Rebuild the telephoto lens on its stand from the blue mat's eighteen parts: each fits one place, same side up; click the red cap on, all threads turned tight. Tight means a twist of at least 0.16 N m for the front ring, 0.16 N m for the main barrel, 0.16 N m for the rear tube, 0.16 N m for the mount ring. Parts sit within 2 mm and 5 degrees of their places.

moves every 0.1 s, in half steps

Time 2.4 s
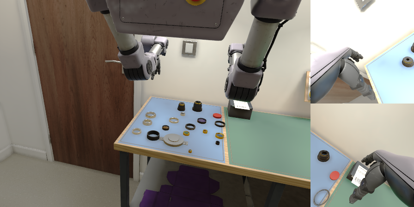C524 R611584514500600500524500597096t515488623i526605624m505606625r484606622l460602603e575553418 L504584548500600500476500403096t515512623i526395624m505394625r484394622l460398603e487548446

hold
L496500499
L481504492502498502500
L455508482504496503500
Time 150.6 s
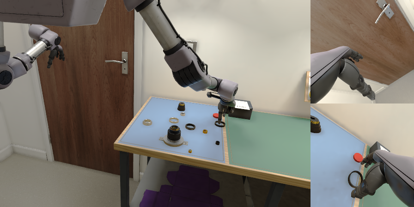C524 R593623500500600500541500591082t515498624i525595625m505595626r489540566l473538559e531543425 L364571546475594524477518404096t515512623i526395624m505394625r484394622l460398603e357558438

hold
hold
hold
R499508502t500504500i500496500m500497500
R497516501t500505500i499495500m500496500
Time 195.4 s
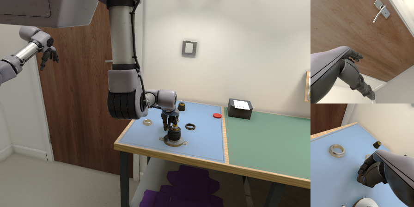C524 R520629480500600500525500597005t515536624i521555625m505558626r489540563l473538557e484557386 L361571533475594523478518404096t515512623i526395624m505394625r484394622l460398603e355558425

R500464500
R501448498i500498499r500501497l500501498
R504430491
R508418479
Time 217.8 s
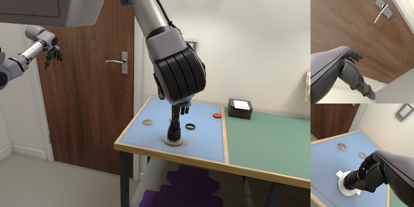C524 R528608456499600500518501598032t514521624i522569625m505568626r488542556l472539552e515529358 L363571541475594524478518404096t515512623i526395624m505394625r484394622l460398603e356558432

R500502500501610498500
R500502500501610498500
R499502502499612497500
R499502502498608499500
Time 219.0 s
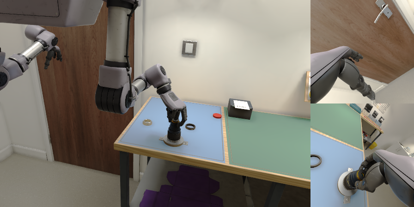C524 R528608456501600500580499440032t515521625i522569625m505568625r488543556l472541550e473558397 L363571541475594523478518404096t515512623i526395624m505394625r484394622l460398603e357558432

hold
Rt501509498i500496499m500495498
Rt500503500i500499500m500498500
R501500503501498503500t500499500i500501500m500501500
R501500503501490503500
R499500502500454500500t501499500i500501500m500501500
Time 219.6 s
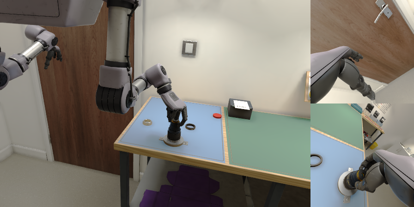C524 R528608456500600500582501442035t514519625i523570625m505570626r488543556l472541550e474558396 L363571541475594523478518404096t515512623i526395624m505394625r484394622l460398603e357558433

R499502502500416500500t501499500i500501500m500501500
R498502499500398500500t500497500i500503500m500502500
R499500502503392499500t500496500i500505500m500507500r500499503l500499502
R497498501503390499500t500498500m500508499r500499505l500499504
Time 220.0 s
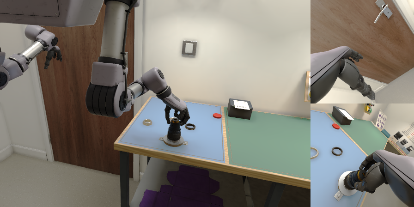C524 R528609457500600500600500509041t515517625i523573625m505573626r488543557l472540551e472552379 L362571541475594523478518404096t515512623i526395624m505394625r484394622l460398603e356558433

R498498499502390501500m500504499r500499505l500499504
R498498499502390501500t500501500i500501500r500499505l500499505
R500498500502390501500i500501500m500499500r500499504l500499504
R498498499502390501500r500498504l500499504
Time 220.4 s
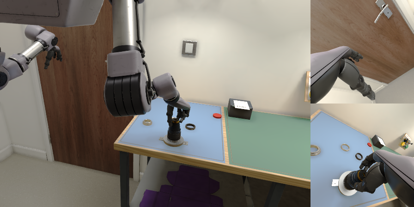C524 R528609456500600499559501580045t515517625i523576625m505577625r489541563l473539557e492541361 L362571541475594523478518404096t515512623i526395624m505394625r484394622l460398603e356558433

R498498499502394501500l500499503
R498500499501396503500
R500498500501398503500
R503498499501404503500
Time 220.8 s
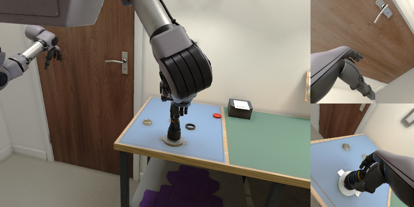C524 R527609456501600500486500599045t515517625i523576625m505577625r489540566l473538560e522526360 L363571541475594523478518404096t515512623i526395624m505394625r484394622l460398603e357558433

R503500499499404502500
R500500500497404501500
R498498499499394502500
R498496499499390502500
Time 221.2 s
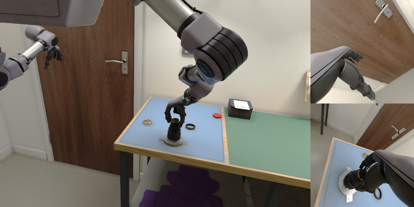C524 R528609456502600500422501563045t515517625i523576625m505577625r489540566l473538560e539520373 L363571541475594523478518404096t515512623i526395624m505394625r484394622l460398603e357558432

R500496500499390504500
R497498501499392504500
R500498500497392501500
R500498500497414501500
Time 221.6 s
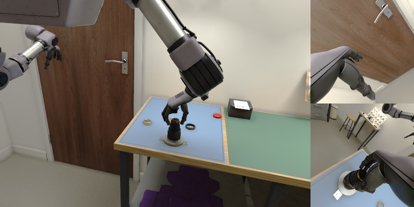C524 R528609456500600502401500485045t515517625i523576625m505577625r489540566l473538560e531538388 L363571541475594524478518404096t515512623i526395624m505394625r484394622l460398603e357558432

R499498502497460501500
hold
hold
R500500500498500499500
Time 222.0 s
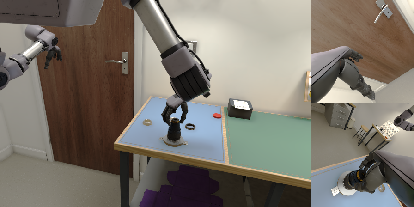C524 R528608456499600501405500468045t515517625i523576625m505577625r489540566l473538560e527542393 L363571541475594523478518404096t515512623i526395624m505394625r484394622l460398603e357558432

Rt500504499i500497500m500497500
Rt500506499i500496500m500496500
R500500500500502500500t500505500i500496500m500496500
Rt500499500i500496500m500496500
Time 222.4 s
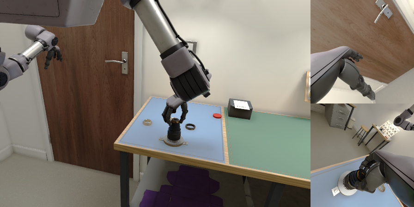C524 R528608456500600500405500468037t515521624i523573625m505573625r489540566l473538560e527542393 L363571541475594523478518404096t515512623i526395624m505394625r484394622l460398603e357558432

R498500499500502500500i500496500m500496500
Ri500496500m500496500
R500500500500502500500i500496500m500496500
Ri500501500m500496500
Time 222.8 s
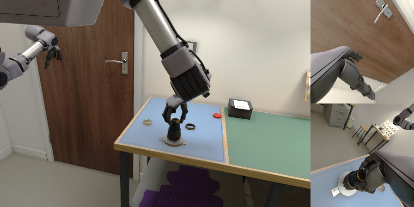C524 R527608456500600500405500470036t515519624i522569625m505569625r489540566l473538560e528542392 L362571541475594523478518404096t515512623i526395624m505394625r484394622l460398603e357558432

Rt500502500i500499500m500499500
R502500501500502500500t500507499i500497499m500498499r500501499l500500499
R500500500500524500500t500509499i500496499m500497499r500500497l500500497
R500502500500564500500t500506500
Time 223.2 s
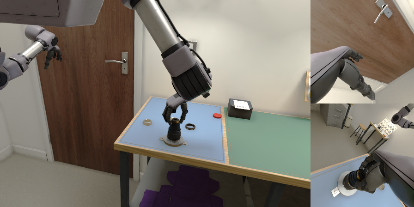C524 R527608456500600500403500477034t515520624i522569625m505568625r489540564l473538559e529540391 L362571541475594524478518404096t515512623i526395624m505394625r484394622l460398603e356558433

R500500500500592500500t501507500m500497499r500500497l500500498
R500500500500604500500t502508499i500496500m500496499r500500497l500500498
R500502500502610501500t502509498i500495499l500500498
R500502500502608501500t502510498m500495498r500500497l500500498
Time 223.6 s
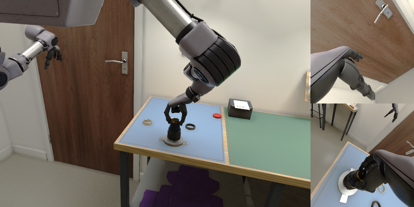C524 R528608456500600499413501550033t514521624i522569625m505568625r489540561l473538556e539523376 L363571541475594523478518404096t515512623i526395624m505394625r484394622l460398603e356558433

R500502500500604500500l500500498
R498500499502602501500r500501497l500501498
R498500499503596499500l500501498
R498500499503598499500
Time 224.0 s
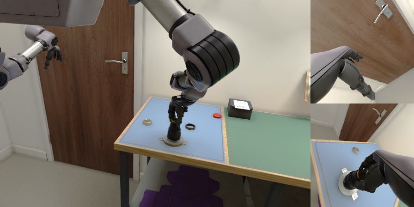C524 R528608456499600499471501596033t514521624i522569625m505569625r488541557l473539553e529522363 L363571541475594523478518404096t515512623i526395624m505394625r484394622l460398603e356558432

R497500501503600499500t503509498r500501499l500501498
R499500502501602498500
R499502502501608498500
R499500502501608498500r500501499l500501499
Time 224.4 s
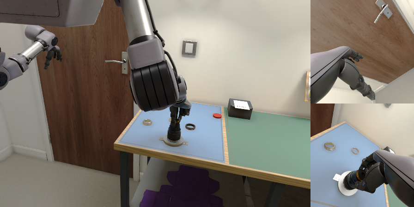C524 R528609456499600500547500588033t515521624i522569625m505568625r488542556l472540551e499537359 L363571541475594524478518404096t515512623i526395624m505394625r484394622l460398603e357558432

R499500502499610497500
R499500502498610499500
R499500502500608500500
R499500502499608497500
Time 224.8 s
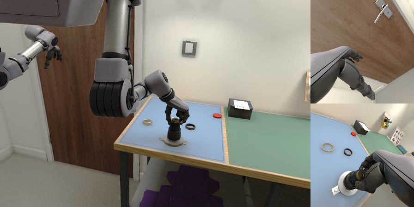C524 R528609456499600501597501526033t515521624i522569625m505568625r488543556l472540550e475550373 L363571541475594524478518404096t515512623i526395624m505394625r484394622l460398603e357558432

R499500502498612499500
R499500502498610499500
R499500502498602499500
R499500504498562499500
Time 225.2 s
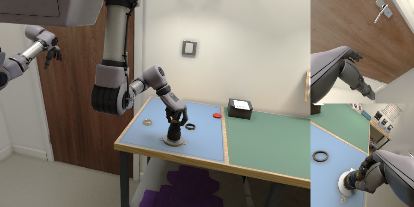C524 R528609456500600501586500448033t515521624i522569625m505568625r488543556l472540550e473557394 L362571541475594524478518404096t515512623i526395624m505394625r484394622l460398603e357558432

R499498504497524501500
R499500502
hold
Rt501507499i500496499m500496499
Rt500502500i500499500m500499500
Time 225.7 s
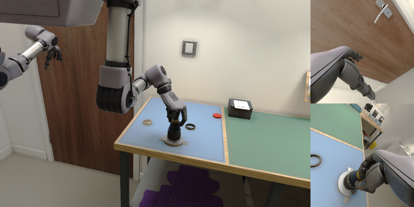C524 R528609456500600500580500440033t515521624i522569625m505569625r488543556l472540550e474558397 L363571541475594523478518404096t515512623i526395624m505394625r484394622l460398603e357558432

R499500502500498500500t500499500i500501500m500501500
hold
R499500502502492501500t500499500i500501500m500501500
R499500502502456501500t500499500i500501500m500501500
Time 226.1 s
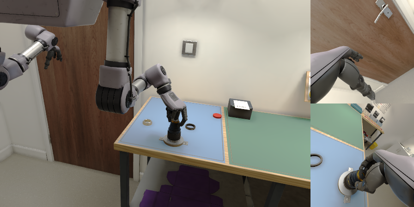C524 R528608456500600500581500442036t515520624i523571625m505571625r488543556l472540550e473558396 L363571541475594523478518404096t515512623i526395624m505394625r484394622l460398603e357558433

R500500500500416500500t500497500i500503500m500503500
R498502499500396500500m500503500
R500500500501390498500t500499500i500503500r500500501
R500498500503392499500i500503500m500503500r500498505l500499504
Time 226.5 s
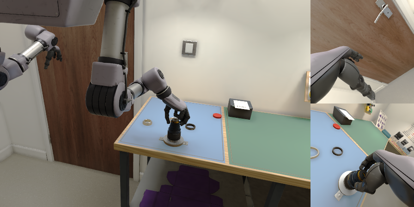C524 R528609457500600499600500510041t515517624i523574625m505574625r488543556l472540550e472552379 L362571541475594523478518404096t515512623i526395624m505394625r484394622l460398603e356558433

R498500499502390501500r500499505
R499500497502392501500m500502500r500499505l500499504
R498498499502390501500i500501500r500499505l500499504
R498498499502392501500r500499505l500499504
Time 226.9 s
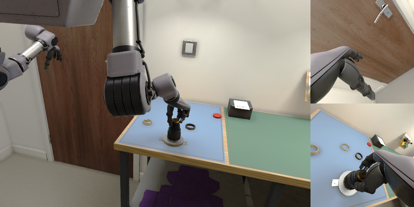C524 R528609456500600499560501580044t515518624i523576625m505576625r489541562l473539556e491541361 L363571541475594523478518404096t515512623i526395624m505394625r484394622l460398603e356558433

R498498499502392501500l500499504
R501498498501396503500l500499502
R501500498501398503500
R501500498501404503500
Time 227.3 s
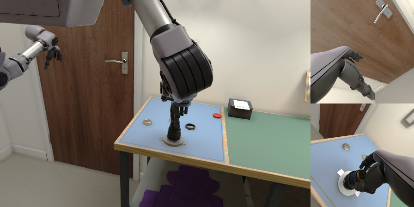C524 R528609456501600500486500599044t515518624i523576625m505576625r489540566l473538559e522526360 L363571541475594523478518404096t515512623i526395624m505394625r484394622l460398603e357558433

R500500500499404502500
R503498499497402501500
R500498500499396502500
R498496499499390504500
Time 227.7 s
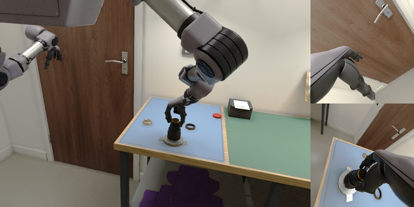C524 R528609456502600500422501563044t515518624i523576625m505576625r489540566l473538559e539520373 L363571541475594523478518404096t515512623i526395624m505394625r484394622l460398603e357558432

R498498499499390504500
R498498499499392502500
R500498500497392501500
R500498500496414500500
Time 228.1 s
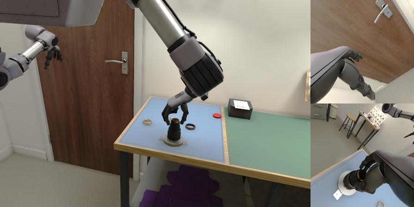C524 R528609456500600502401500485044t515518624i523576625m505576625r489540566l473538559e531538388 L363571541475594524478518404096t515512623i526395624m505394625r484394622l460398603e357558432

R500500500496458500500
R501500496
hold
hold
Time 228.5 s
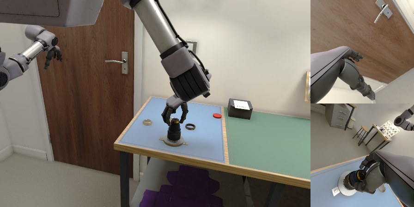C524 R528608456500600500405500467044t515518624i523576625m505576625r489540566l473538559e527543393 L363571541475594523478518404096t515512623i526395624m505394625r484394622l460398603e357558432

Rt500503500i500497500m500497500
R500500500500502500500t500504500i500495500m500495500
Rm500495500
R500500500500502500500t500498500i500496500m500495500
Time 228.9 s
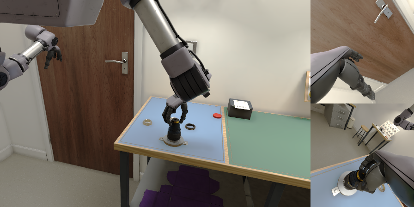C524 R528608456500600500405500468037t515520624i523572625m505572625r489540566l473538559e527542393 L363571541475594523478518404096t515512623i526395624m505394625r484394622l460398603e357558432

Ri500496500m500495500
R500500500500502500500i500496500m500495500
Ri500495500m500500499
R502500501500502500500t500503500i500499500m500499499
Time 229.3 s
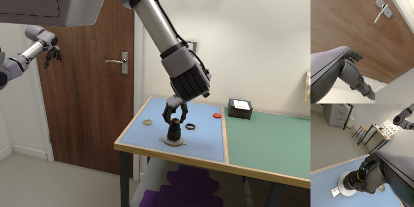C524 R527608456500600500405500470036t515518624i522569625m505569625r489540566l473538559e527542392 L362571541475594523478518404096t515512623i526395624m505394625r484394622l460398603e357558432

Rt500508500i500498499m500497499r500500498l500500499
R502500501500508500500t501512499i500495499m500494499r500500497l500500497
R500500500500544500500t501507499i500496499m500496499
R500502500500580500500t501505499r500500497l500500498
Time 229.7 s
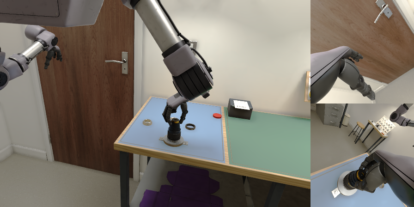C524 R527608456500600500401500484033t515521624i522569625m505568625r489540563l473538557e530539389 L362571541475594524478518404096t515512623i526395624m505394625r484394622l460398603e356558433

R500500500500600500500t501507499m500496499r500500497l500500498
R500500500500606500500t501508499i500495499m500495499l500500498
R500502500502610501500t501509499r500500497l500500498
R500502500503610499500l500501498
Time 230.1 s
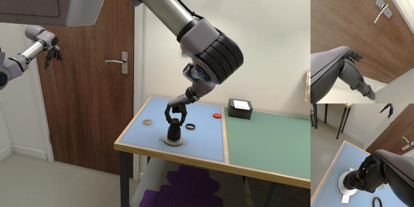C524 R528609456500600499419501558033t515521624i522569625m505568625r489540560l473538554e540521375 L363571541475594523478518404096t515512623i526395624m505394625r484394622l460398603e356558433

R500502500503602499500m500495498r500501497l500501498
R498502499502596501500l500501498
R498500499502598501500
R500500500503598499500t502509498r500501499l500501499
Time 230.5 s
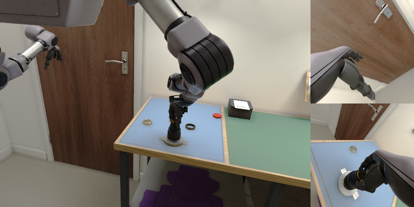C524 R528609456499600499480501598033t514521624i522569625m505568625r488541557l473539552e526524361 L363571541475594523478518404096t515512623i526395624m505394625r484394622l460398603e356558432

R498502499501602498500
R499502502501608498500
R499500502501608498500
R500500500501608498500
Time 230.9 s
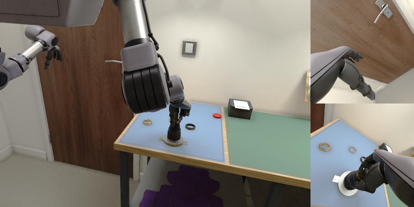C524 R528609456499600500556500583033t514521624i522569625m505569625r488542556l472540551e495539360 L363571541475594524478518404096t515512623i526395624m505394625r484394622l460398603e357558432

R500500500499610497500
R499500502498608499500
R499500502498612499500
R500500500498610499500
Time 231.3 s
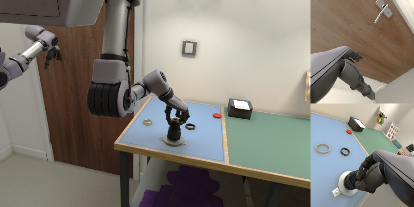C524 R528609456499600501599501515033t514521624i522569625m505568625r488542556l472540551e473551376 L363571541475594524478518404096t515512623i526395624m505394625r484394622l460398603e357558432

R499500502498608499500
R499500502498612499500
R499500502498588499500
R499500502498542499500
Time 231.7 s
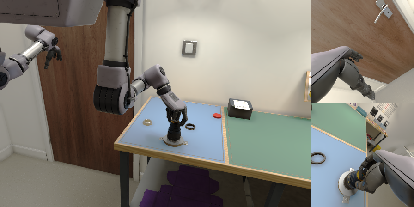C524 R528609456500600501583500444033t514521624i522568625m505569625r488542556l472540551e473558395 L363571541475594524478518404096t515512623i526395624m505394625r484394622l460398603e357558432

hold
hold
Rt503505500i500498500m500496499r500501499l500501499
Rt501503500i500499500m500498500
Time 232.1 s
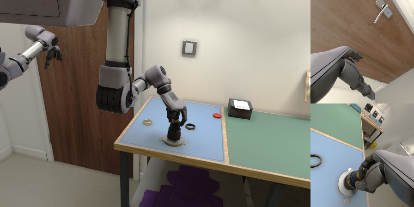C524 R528609456500600500580500440033t515521624i522569625m505569625r488543556l472540551e474558397 L363571541475594523478518404096t515512623i526395624m505394625r484394622l460398603e357558432

Rt499500500i500499500m500499500r500499500l500499500
Rt499500500i500500499m500501500r500499501l500499501
R499500502500498500500t500499500i500501500
R499500502500474500500i500501500m500501500
R499500502500434500500t500498500i500501500m500501500
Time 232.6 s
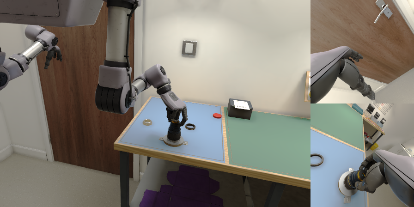C524 R528609456500600500585500447036t515519624i523570625m505571625r488542556l472539552e473558395 L363571541475594524478518404096t515512623i526395624m505394625r484394622l460398603e357558433

R498502499500404500500t500496500i500503500m500504500
R498500499500394500500t500497500
R500500500502392501500t500499500
R500500500502392501500i500504500m500502500r500499504l500499503
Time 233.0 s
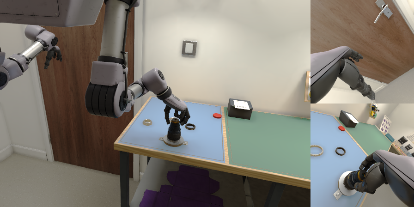C524 R528609457500600499598500519042t515516624i523573625m505575625r488542556l472539552e473551377 L362571541475594523478518404096t515512623i526395624m505394625r484394622l460398603e356558433

R499498497502390501500r500499505l500499505
R499498497502390501500r500499505
R498500499502392501500r500499505l500499504
R498500499502394501500r500499504l500499503
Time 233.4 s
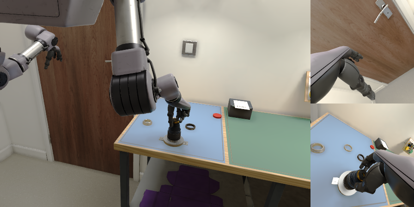C524 R528609456500600499552501585045t515517624i523576625m505576625r489540563l473538557e495539360 L363571541475594523478518404096t515512623i526395624m505394625r484394622l460398603e356558433

R498498499501392503500r500500503
R501498498501396503500r500500502
R500498500501400503500l500500501
R501500498499402502500
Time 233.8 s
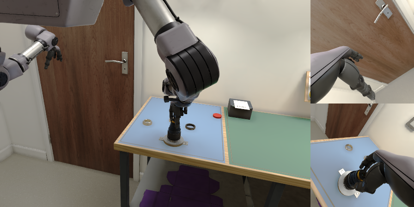C524 R527609456501600500477500597045t515517624i523577625m505576625r489540566l473537559e525524361 L363571541475594523478518404096t515512623i526395624m505394625r484394622l460398603e357558433

R501500498499402502500
R501498498499398502500
R500498500499394504500
R500498500499392504500
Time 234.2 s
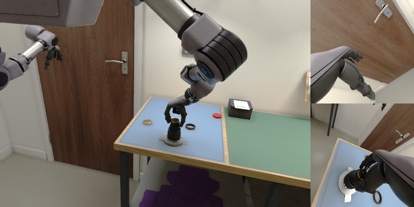C524 R528609456501600500416501554045t515517624i523577625m505576625r489540566l473538560e539522375 L363571541475594523478518404096t515512623i526395624m505394625r484394622l460398603e357558433

R498496499499390502500
R498498499497390501500
R500500500496396500500
R500498500496438500500
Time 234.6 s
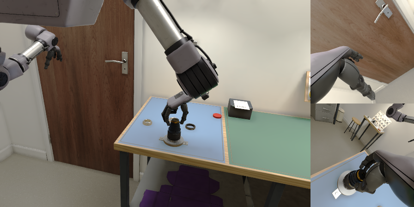C524 R528609456500600502403500477045t515517624i523577625m505576625r489540566l473538560e529540390 L363571541475594524478518404096t515512623i526395624m505394625r484394622l460398603e357558432

R500498500496476500500
hold
R500500500
Rt500502500i500498500m500498500
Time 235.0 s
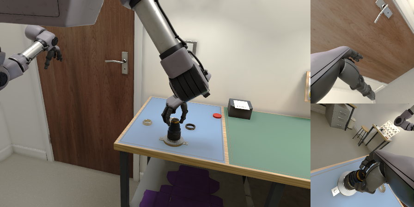C524 R527609456500600500406500467045t515517624i523577625m505576625r489540566l473538560e527543393 L363571541475594524478518404096t515512623i526395624m505394625r484394622l460398603e357558432

R500500500500502500500t500505500i500495500m500495500
R500500500m500495500
R500500500500502500500t500505500i500495500m500495500
Rt501499500i500495500m500495500
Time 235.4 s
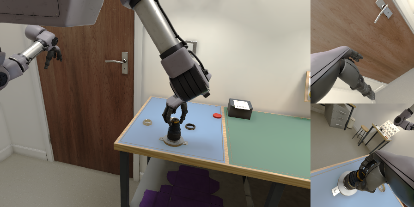C524 R528609456500600500405500468036t514520624i523571625m505571625r489540566l473538560e527543393 L363571541475594523478518404096t515512623i526395624m505394625r484394622l460398603e357558432

R500500500500502500500i500495500m500495500
Rt501503500i500499500m500499500
R501500498500502500500t500510499i500499500m500499499r500500498l500500499
Rt501514498i500497499m500497498r500500497l500500497
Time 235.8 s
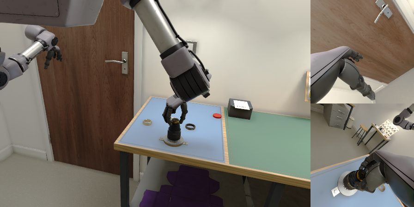C524 R528609456500600500405500469035t515520625i523570626m505569626r489540566l473538559e527542393 L363571541475594523478518404096t515512623i526395624m505394625r484394622l460398603e357558432

R500500500500502500500i500495499m500495498r500500497
R500500500500510500500t501513497i499493498m500493498r500500497l500500497
R500500500500544500500r500500497l500500498
R498500499500580500500r500500497l500500498
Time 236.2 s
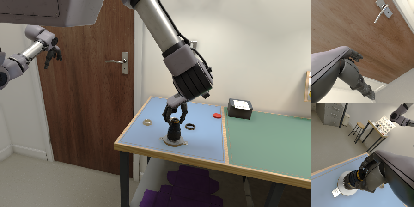C524 R528609456500600500401500484033t514521624i522569625m505569625r489540562l473538556e530539389 L362571541475594524478518404096t515512623i526395624m505394625r484394622l460398603e356558433

R500500500500600500500t502513498r500500497l500500498
R500500500500608500500
R500502500503610499500i500495499r500501497l500501498
R500502500503608499500
